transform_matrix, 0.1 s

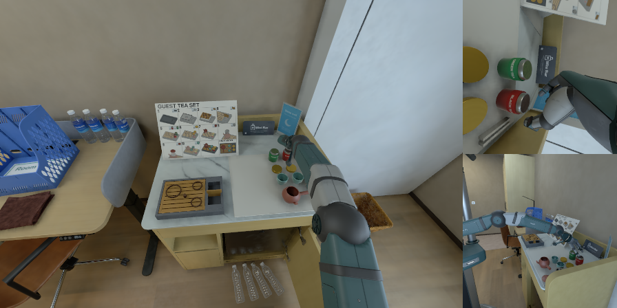R 572 668 98, 68 7 -73, -10 99 0, 38, tips 15 10 124, 15 83 125, 6 44 74. Base. Head 60 45. Camera -20 244 695, 35 62 -70, 87 -50 0
matrix: -0.727 -0.104 0.679 0.572 -0.074 0.995 0.073 0.668 -0.683 0.003 -0.730 0.098; gripper: 0.038; thumb: 0.015 0.010 0.124; index: 0.015 0.083 0.125; middle: 0.006 0.044 0.074
base: 0.000 0.000 0.000
head: 1.049 0.779

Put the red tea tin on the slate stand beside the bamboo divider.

matrix: -0.727 -0.105 0.679 0.573 -0.073 0.995 0.075 0.668 -0.683 0.005 -0.731 0.093; gripper: 0.037; middle: 0.006 0.043 0.074
head: 1.047 0.779
